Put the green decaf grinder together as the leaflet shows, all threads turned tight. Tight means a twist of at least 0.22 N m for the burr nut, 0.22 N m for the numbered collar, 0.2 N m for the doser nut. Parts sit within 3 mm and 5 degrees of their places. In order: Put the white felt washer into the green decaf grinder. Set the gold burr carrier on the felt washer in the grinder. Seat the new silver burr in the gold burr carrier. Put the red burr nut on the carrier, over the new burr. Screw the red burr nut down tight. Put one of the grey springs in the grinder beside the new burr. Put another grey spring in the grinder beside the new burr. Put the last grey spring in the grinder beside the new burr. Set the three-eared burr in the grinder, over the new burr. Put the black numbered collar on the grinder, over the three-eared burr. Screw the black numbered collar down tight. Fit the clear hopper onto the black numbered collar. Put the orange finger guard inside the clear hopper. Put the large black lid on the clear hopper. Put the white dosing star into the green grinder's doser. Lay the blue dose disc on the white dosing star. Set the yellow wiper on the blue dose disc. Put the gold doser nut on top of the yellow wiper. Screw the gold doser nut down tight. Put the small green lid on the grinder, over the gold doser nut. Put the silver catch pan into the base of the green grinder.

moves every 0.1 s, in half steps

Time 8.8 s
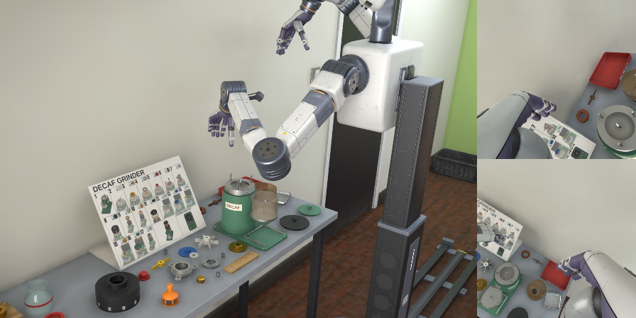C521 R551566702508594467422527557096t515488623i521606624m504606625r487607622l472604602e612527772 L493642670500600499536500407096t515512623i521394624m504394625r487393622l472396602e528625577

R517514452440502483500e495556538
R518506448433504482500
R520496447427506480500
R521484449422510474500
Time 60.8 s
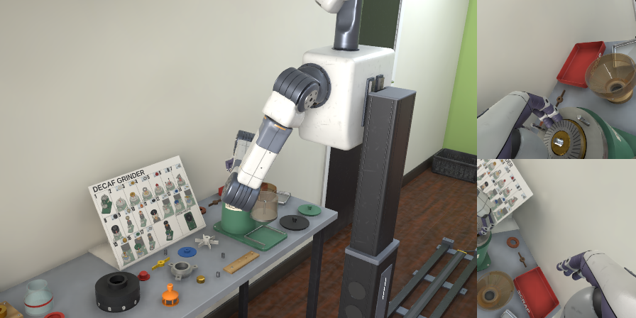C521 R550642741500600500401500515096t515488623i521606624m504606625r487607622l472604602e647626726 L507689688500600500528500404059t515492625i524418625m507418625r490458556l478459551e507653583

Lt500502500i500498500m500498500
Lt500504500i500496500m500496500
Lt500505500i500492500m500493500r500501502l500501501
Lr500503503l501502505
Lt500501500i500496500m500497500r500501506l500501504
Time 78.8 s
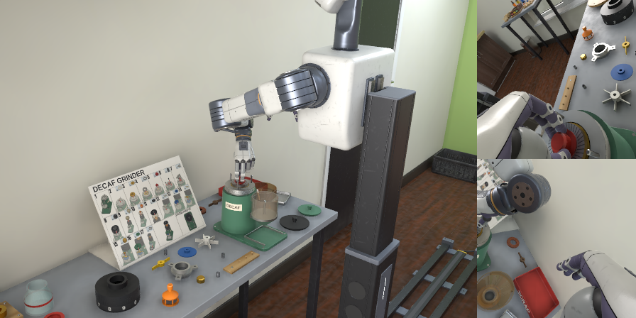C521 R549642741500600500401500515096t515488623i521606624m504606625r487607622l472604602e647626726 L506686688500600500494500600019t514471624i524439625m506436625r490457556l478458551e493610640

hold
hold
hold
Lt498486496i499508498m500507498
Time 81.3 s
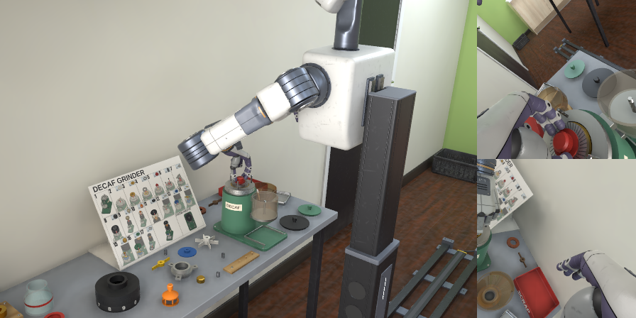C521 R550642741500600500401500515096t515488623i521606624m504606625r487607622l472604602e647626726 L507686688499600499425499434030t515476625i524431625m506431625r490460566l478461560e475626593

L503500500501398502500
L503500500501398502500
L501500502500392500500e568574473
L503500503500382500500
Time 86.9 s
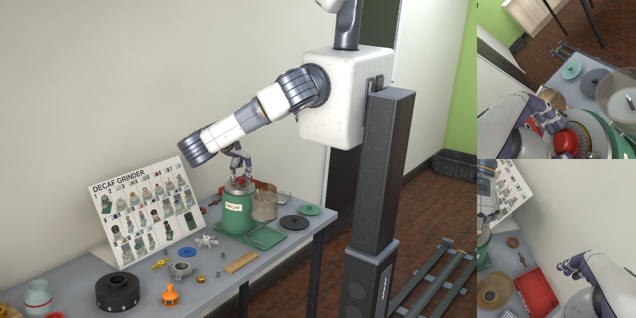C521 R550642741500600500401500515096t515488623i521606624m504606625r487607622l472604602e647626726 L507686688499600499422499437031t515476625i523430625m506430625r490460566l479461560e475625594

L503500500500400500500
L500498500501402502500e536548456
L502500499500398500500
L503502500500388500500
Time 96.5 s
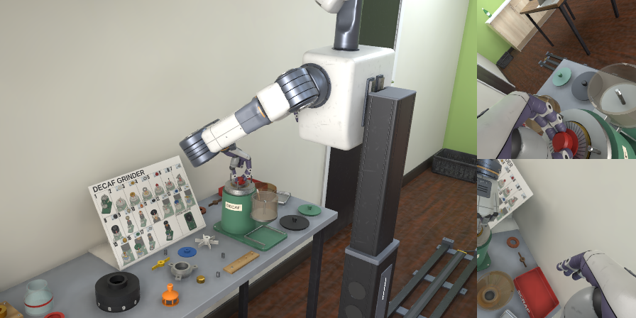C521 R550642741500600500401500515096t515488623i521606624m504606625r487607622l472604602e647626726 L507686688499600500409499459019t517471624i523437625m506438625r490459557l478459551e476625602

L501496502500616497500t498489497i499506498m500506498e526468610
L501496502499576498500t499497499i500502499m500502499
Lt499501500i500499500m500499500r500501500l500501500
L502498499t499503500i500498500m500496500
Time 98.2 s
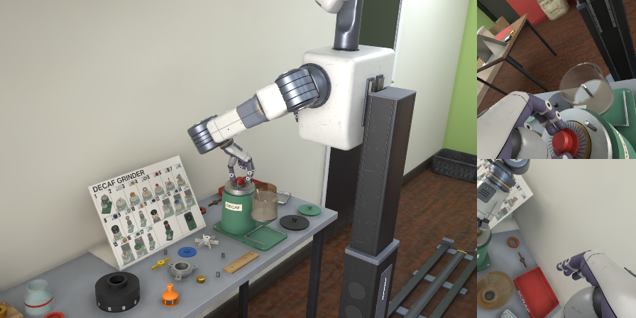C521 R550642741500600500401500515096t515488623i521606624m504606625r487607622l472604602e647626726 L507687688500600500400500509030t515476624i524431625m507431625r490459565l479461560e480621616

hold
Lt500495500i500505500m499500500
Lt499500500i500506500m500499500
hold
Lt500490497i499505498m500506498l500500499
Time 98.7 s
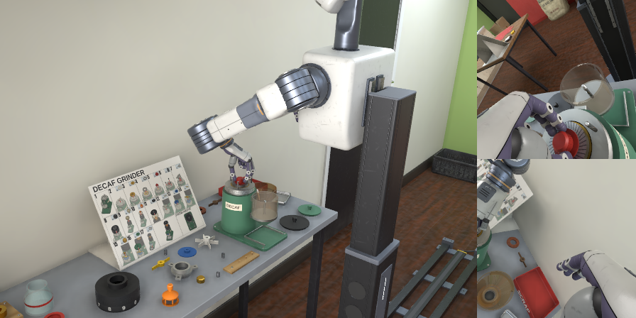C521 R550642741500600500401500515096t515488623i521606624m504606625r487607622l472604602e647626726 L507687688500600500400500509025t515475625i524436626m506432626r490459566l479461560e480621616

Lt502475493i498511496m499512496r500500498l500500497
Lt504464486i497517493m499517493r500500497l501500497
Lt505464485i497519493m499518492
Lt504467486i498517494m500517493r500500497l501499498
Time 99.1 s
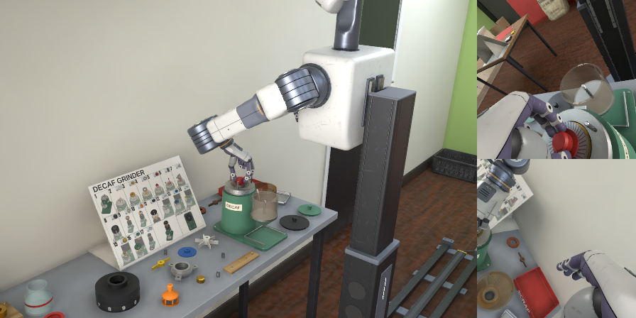C521 R550642741500600500401500515096t515488623i521606624m504606625r487607622l472604602e647626726 L507687688500600500400500509023t514472624i524436626m505433625r490460563l479461557e480621616

Lt505464484i498518493m500518492r500500497l501500498
Ll500500498
L500502500501504502500r500500497l500500498
L499502498501512502500l500500498
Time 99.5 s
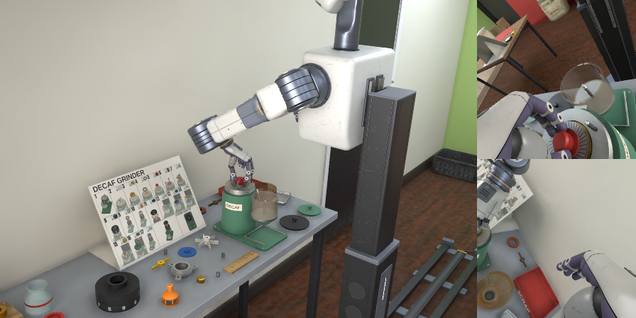C521 R550642741500600500401500515096t515488623i521606624m504606625r487607622l472604602e647626726 L507687688500600501401500510022t515472624i525435626m506433626r490460559l479460554e480621616

L499502498500516500500
L499502498498514501500r500499498l500499498
L499502498500510503500
L499502498500508503500
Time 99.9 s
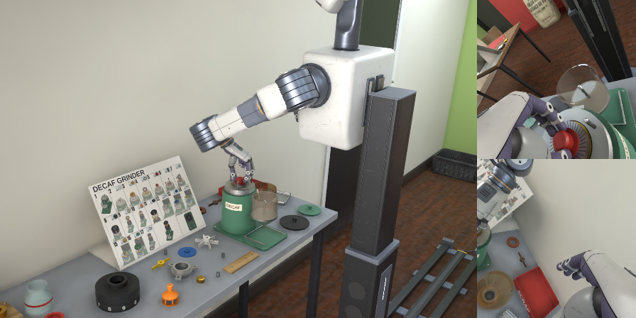C521 R550642741500600500401500515096t515488623i521606624m504606625r487607622l472604602e647626726 L507687688500600500402500518022t515471624i525435626m506433626r490459557l478459552e481620618

L499502498501508502500r500499499l500499499
L499502498500508500500
L499502498500508500500
L499502498500508503500r499499499
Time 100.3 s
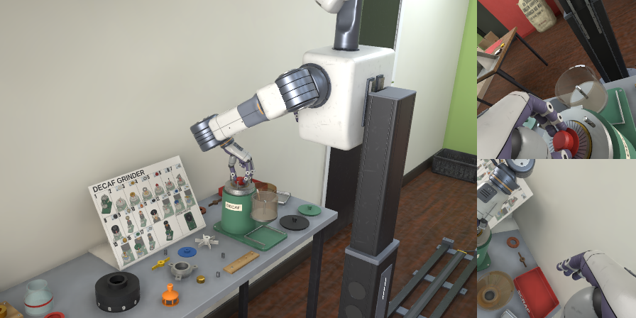C521 R550642741500600500401500515096t515488623i521606624m504606625r487607622l472604602e647626726 L507687688501600500403501523022t516471624i525435626m506433626r490458557l478458551e481620619

L499502498500508503500
L499502498500508503500
L499502498500508500500
L499502498501508502500
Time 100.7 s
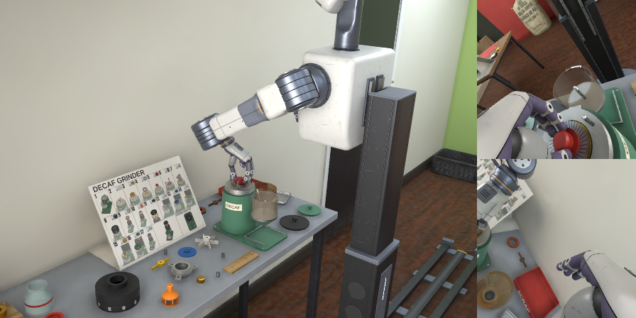C521 R550642741500600500401500515096t515488623i521606624m504606625r487607622l472604602e647626726 L507687688501600500404501526022t516471624i525435626m506433626r490457556l478458551e482620620

L499502498501510502500
L499502498500516503500
L499502498498518501500
L499502498498514501500
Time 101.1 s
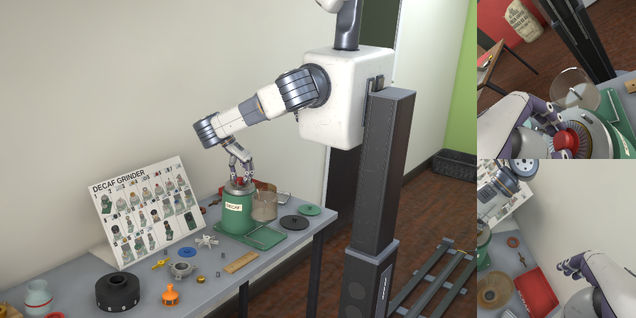C521 R550642741500600500401500515096t515488623i521606624m504606625r487607622l472604602e647626726 L507687688501600500406500534022t516471624i525435626m506433626r490457556l478458551e483619623

L499502498501510502500
L499502498501508502500
L498502497501508502500
L500500500500500500500
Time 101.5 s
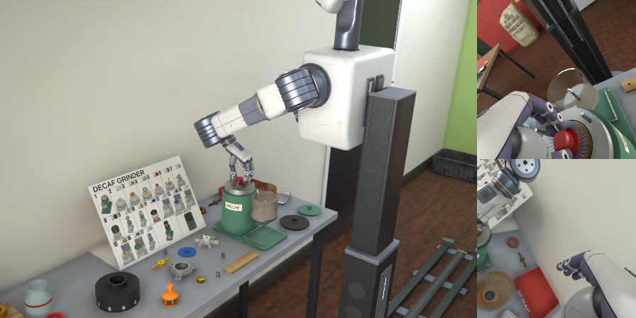C521 R550642741500600500401500515096t515488623i521606624m504606625r487607622l472604602e647626726 L507687688501600501408500539023t517471624i525435626m506433626r490457556l478458551e484619624

hold
hold
hold
hold
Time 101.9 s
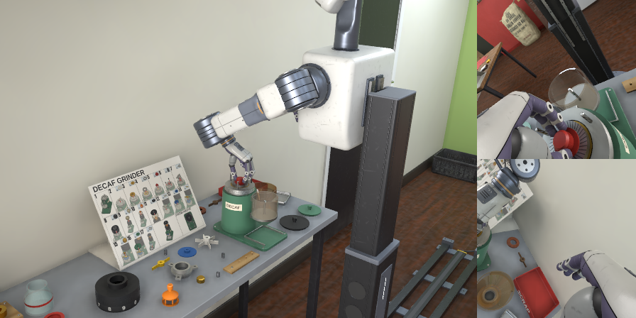C521 R550642741500600500401500515096t515488623i521606624m504606625r487607622l472604602e647626726 L507687688501600500407501538022t517471624i525435626m506433626r490457556l478458551e484619623

L500500500500512500500
L500500500500520500500
L500500500501518502500
hold
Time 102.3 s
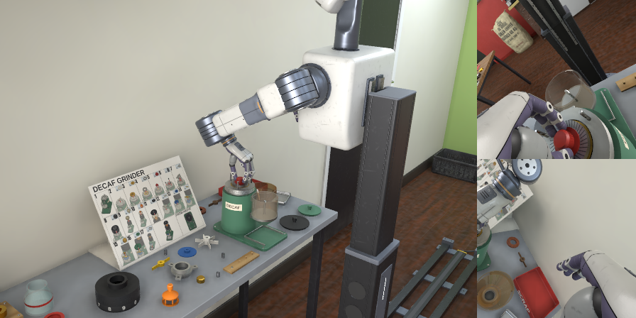C521 R550642741500600500401500515096t515488623i521606624m504606625r487607622l472604602e647626726 L507687688501600501411500546023t518471624i525434626m506433626r490457556l478458551e485618626

hold
L499500498
hold
L499500498500506500500
L499500498500514500500
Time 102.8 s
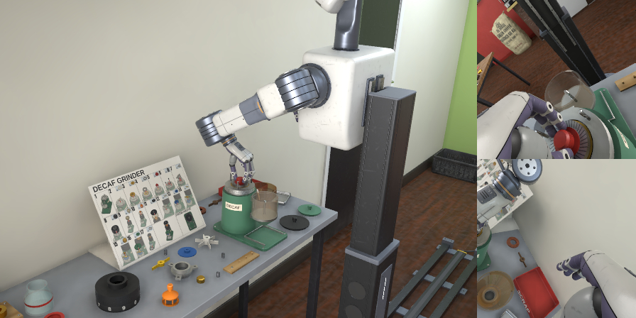C521 R550642741500600500401500515096t515488623i521606624m504606625r487607622l472604602e647626726 L507687688501600501412501548023t518471624i525434626m506433626r490457556l478458551e485618626

L499500498500516500500
hold
hold
hold
L499500498501508502500
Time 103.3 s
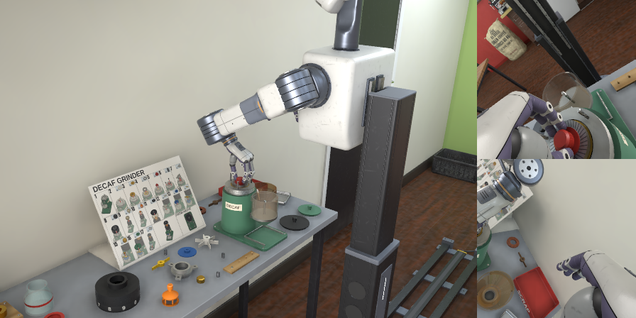C521 R550642741500600500401500515096t515488623i521606624m504606625r487607622l472604602e647626726 L507687688501600501415501552023t519471624i525434626m506433626r490457556l478458551e486618627

L499500498500512503500
L499500498498512501500
hold
hold
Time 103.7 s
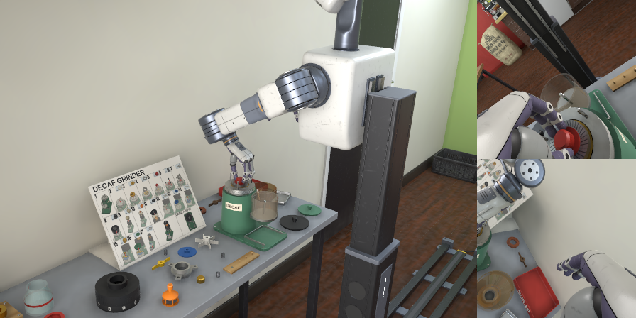C521 R550642741500600500401500515096t515488623i521606624m504606625r487607622l472604602e647626726 L507687688501600500418501557023t519471624i525434626m506433626r490457556l478458551e487617629

hold
L497500497500506500500
L497500497500512500500
hold
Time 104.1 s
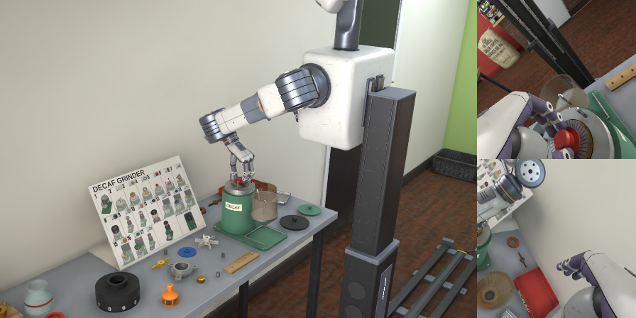C521 R550642741500600500401500515096t515488623i521606624m504606625r487607622l472604602e647626726 L508687688501600500420501560023t519471624i525434626m506433626r490457556l478458551e487617629

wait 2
Lt500465485
Lt499473490i497515495m500513494r500500502l500501501
Lt497490497i498505498m500505498r500501504l501501503
Lt496502500i499498500m501498500r500502508l501503506
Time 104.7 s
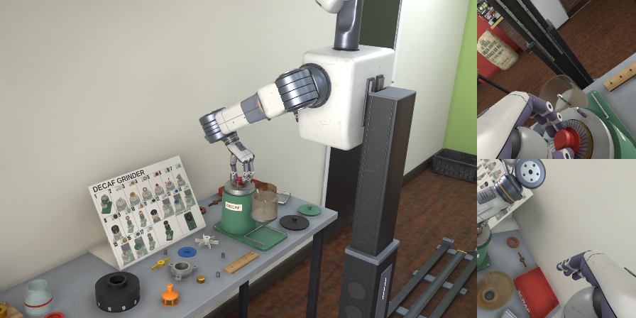C521 R550642741500600500401500515096t515488623i521606624m504606625r487607622l472604602e647626726 L507687688501600500420501560023t519471624i525434626m506433626r490458557l478459551e487617630

Lt496504500i499497500l501502507
Lt496504500i500497500m501498500
Lt497503500m500499499r500500502
L501500502t499501500m500500499r500500502
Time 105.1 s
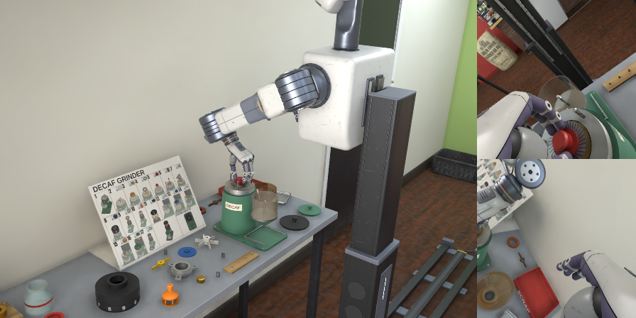C521 R550642741500600500401500515096t515488623i521606624m504606625r487607622l472604602e647626726 L507687688501600500421501561030t515475624i524431626m506431626r490460565l479461559e487617630

Li500501500
Li500501500l500500501
L500496500
L500478500
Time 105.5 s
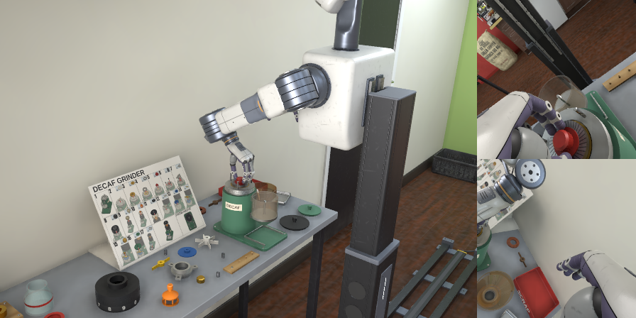C521 R550642741500600500401500515096t515488623i521606624m504606625r487607622l472604602e647626726 L507687688501600500421501561029t514476624i524431626m507431625r490460566l478461560e487617630

L499456498i500501500
L497440487501502502500t501493499i500505499m500503500r500500499l501499499
L492442468500504500500t501497500i500502500r501500500l501500500e457478465
L485466433500506500500t501491498i499505499m500504499r500500499l500500499
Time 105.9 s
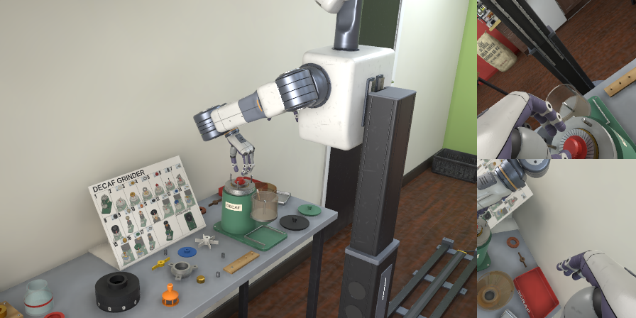C521 R550642741500600500401500515096t515488623i521606624m504606625r487607622l472604602e647626726 L507678687500600501421500562024t515473624i524434625m507432625r490460566l479461559e482614626

L475496402500506500500t501488497i499506498m500505498r500500498l500500498
L472530382500506500500t501493498i500503499m500502499l500500499
L468552377499508498500t500504501i501497501m500498501r500500501
L472570382497510500500t499512503i501492502m500495502l500500502
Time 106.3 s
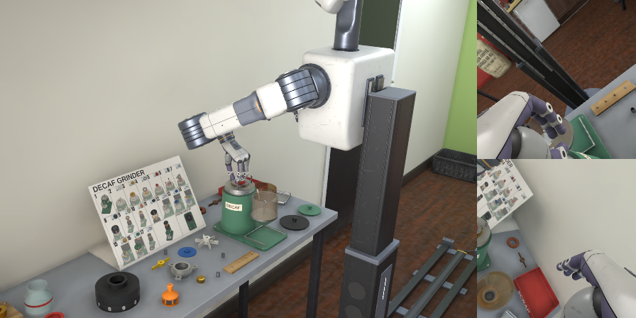C521 R550642741500600500401500515096t515488623i521606624m504606625r487607622l472604602e647626726 L502680665500600501425500566013t516464622i523438624m507436624r490460564l479461558e472616607

L474580390498510501500t499508502i500496501m500498501e484518413
L476590399498510501500i500499500
L476598406500510500500m500501500
L481610415500510500500
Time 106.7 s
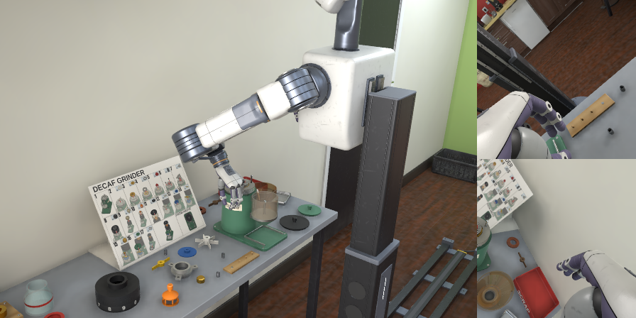C521 R550642741500600500401500515096t515488623i521606624m504606625r487607622l472604602e647626726 L497697645500600500429500571024t515472624i524434625m506434625r490460566l478461560e471621591

L482614427500510500500
L486614444500508500500
L491604463500506500500
L496582483
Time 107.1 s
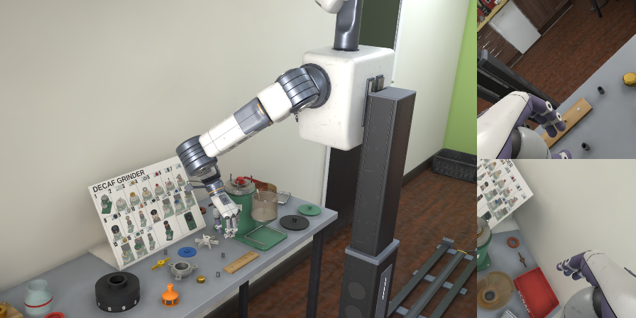C521 R550642741500600500401500515096t515488623i521606624m504606625r487607622l472604602e647626726 L494719633500600500433500574024t515472624i524434625m506434625r490460566l478461560e475628587

L499556493500502503500e517518517
L499528498501502502500
hold
L499500498500500500500
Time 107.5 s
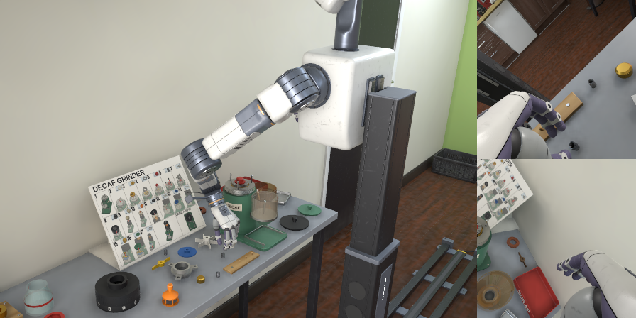C521 R550642741500600500401500515096t515488623i521606624m504606625r487607622l472604602e647626726 L494727632500600501434500575024t515472624i524434625m506434625r490460566l478461560e478631589

hold
hold
L498518501
L496538501t500496500i500505500m500505500
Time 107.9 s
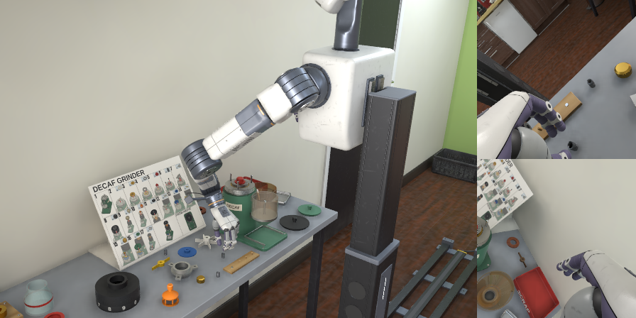C521 R550642741500600500401500515096t515488623i521606624m504606625r487607622l472604602e647626726 L493727632500600500434500575024t515472624i524434625m506434625r490460566l478461560e478631589

L497550500
L498544501t500496500i500505500m500505500
L500526500t500496500i500505500m500505500
L500510500i500505500m500505500
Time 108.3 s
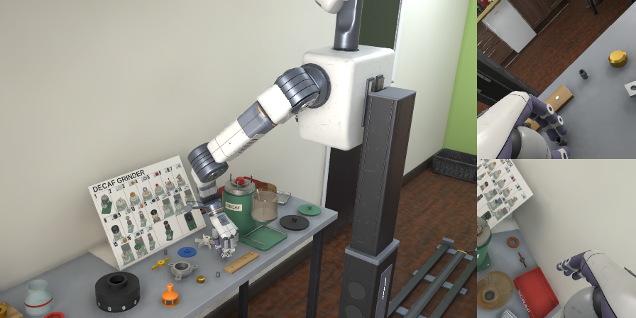C521 R550642741500600500401500515096t515488623i521606624m504606625r487607622l472604602e647626726 L493736632500600500434500575011t515467624i524441626m507441625r490460566l478461560e482635593

Lt500496500i500505500m500505500
Lt500496500i500506500m500505500
Lt500501500i500506500m500501500
Lt500499500i500503500m500501500
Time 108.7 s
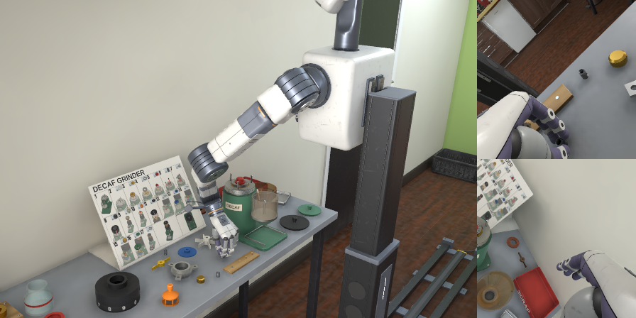C521 R550642741500600500401500515096t515488623i521606624m504606625r487607622l472604602e647626726 L493736632500600500434500575006t515466625i524447626m507444626r490460566l478461560e482635593

Lt500494498i499501498m499503498r500500499l501500499
Lt501489497i499502498m499505498r500500497l501500497
Lt500491498m500504498
L500498500t500493498m500504498r500500497l501500497
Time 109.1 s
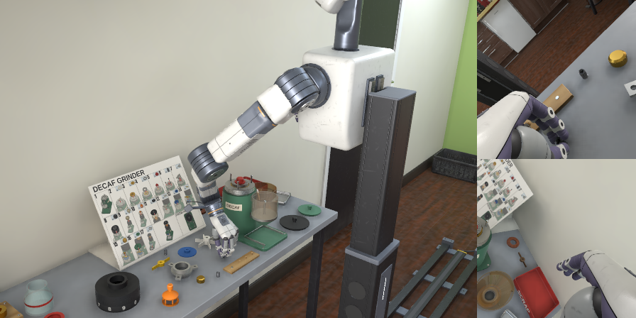C521 R550642741500600500401500515096t515488623i521606624m504606625r487607622l472604602e647626726 L493736632500600500434500575003t516464624i524447625m506444626r490460563l479461557e482635593

L500490500m500505498r500500497l501500497
L500476500498496501500
L500450503498486501500t499494498r500500497l500500498
L501426507499474498500l500500498
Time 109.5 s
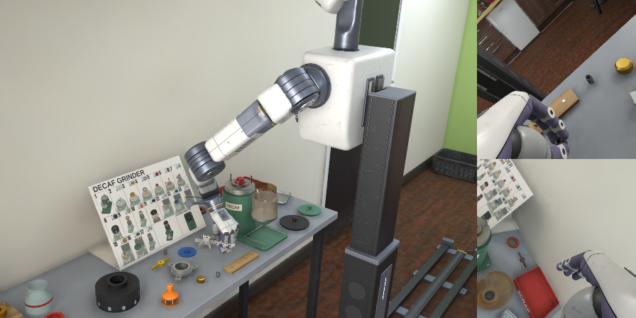C521 R550642741500600500401500515096t515488623i521606624m504606625r487607622l472604602e647626726 L493729632499600500430500571003t516464624i524447625m506444626r490460560l479461554e480633591

L499400518500458497500r500499497e460458453
L501382530500446500500t499493497l500499498
L503376546500436500500t500491497i499503499m500506497r500499498
L505378560500430500500t500490497m500507497
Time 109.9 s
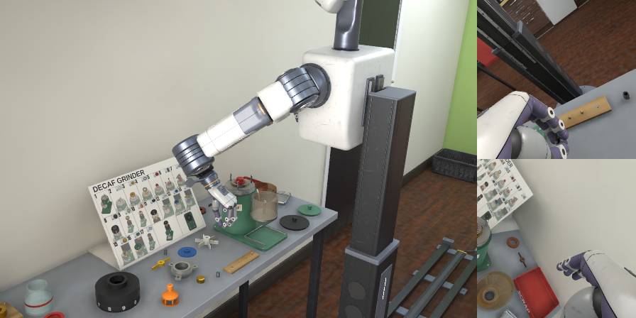C521 R550642741500600500401500515096t515488623i521606624m504606625r487607622l472604602e647626726 L494707639499600500409499541003t516463624i523447625m506444626r490459557l479460552e473625581

L505388573499424498500r500499499l500499499
L506394585499422498500
L508406593499420498500t499491497r499499499l500499499e486478501
L508414599500422500500
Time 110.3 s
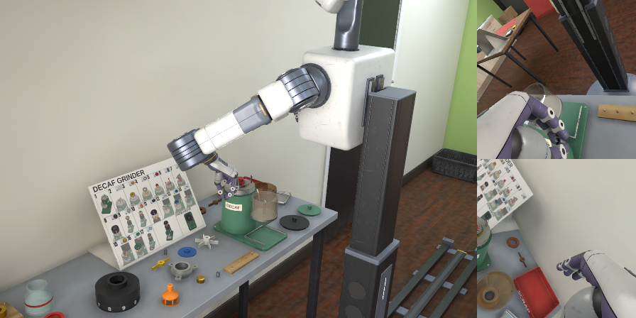C521 R550642741500600500401500515096t515488623i521606624m504606625r487607622l472604602e647626726 L495687655500600499400500490003t516463624i523447625m507444626r490458557l478459551e470620579

L507424607500422500500
L508432616502424499500
L510446625502426499500
L512462626500432500500
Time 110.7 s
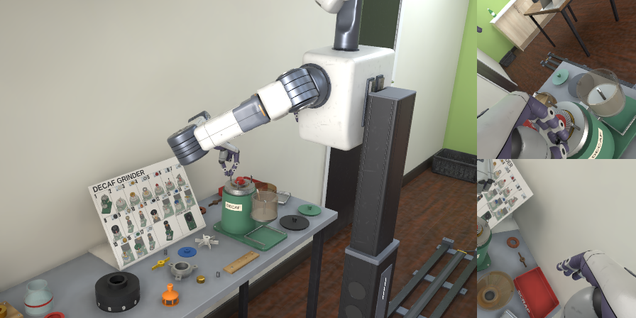C521 R550642741500600500401500515096t515488623i521606624m504606625r487607622l472604602e647626726 L496675675500600499414500448003t516463624i523447625m507444626r490458556l478459551e469619585

L508486616500444500500
L506510597501456502500
L505530560501472502500
L503536529501484502500e512510518
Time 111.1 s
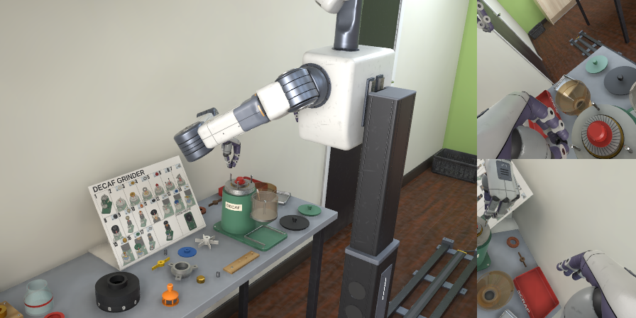C521 R550642741500600500401500515096t515488623i521606624m504606625r487607622l472604602e647626726 L498675694501600500435500424003t515463624i523447625m507444626r490458556l478459551e472620597

L499528506m499508496r500499499
Lt499494499i500501500m499506497
L500504497500500500500t499494498r500499500
hold
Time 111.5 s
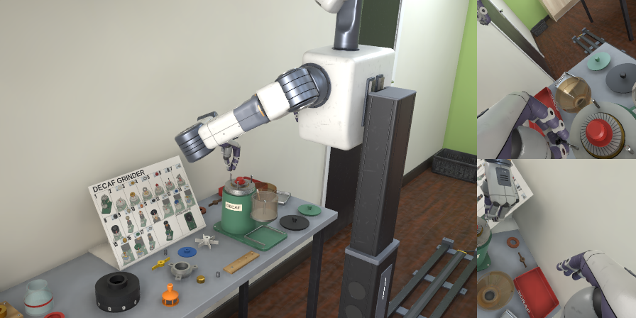C521 R550642741500600500401500515096t515488623i521606624m504606625r487607622l472604602e647626726 L498678695500600500437500423003t515464624i524447625m506444625r490457556l478459551e473621598

hold
L502502499
L502504499500498500500
L502506499
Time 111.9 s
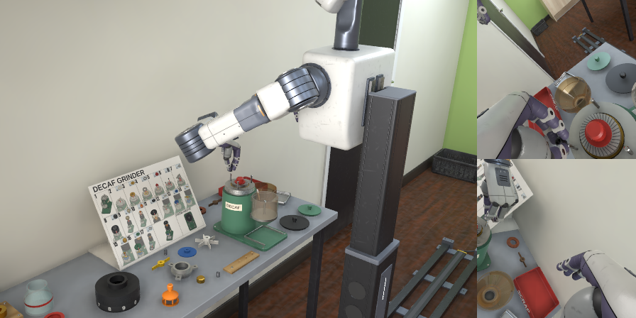C521 R550642741500600500401500515096t515488623i521606624m504606625r487607622l472604602e647626726 L498679695500600500437500422003t515464624i524447625m506444625r490457556l478459551e473621598

L502508499t498493498
L500510500m500506497
L500512500
L500512500
